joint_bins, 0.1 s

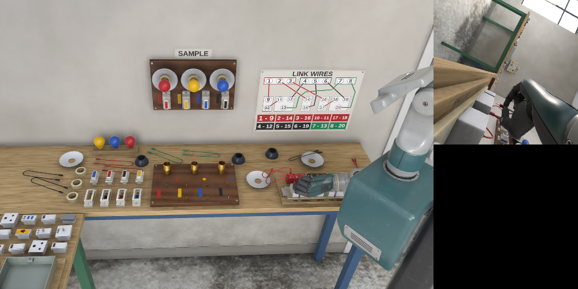R joints -30 39 -3 126 -78 24 26, 407 -128 928, 96 16 -23, -16 99 3, 0, tips 17 39 107, 19 53 109, 7 45 62, -10 44 55, -22 42 50. Torso joints 753. Base. Camera -174 769 1916, 59 -51 -63, -63 -77 3

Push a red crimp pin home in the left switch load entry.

128 124 129 126 131 131 120 0 128 128 128 128 128 128 128 128 128 128 128 128 128 128 128 128 128 128 128
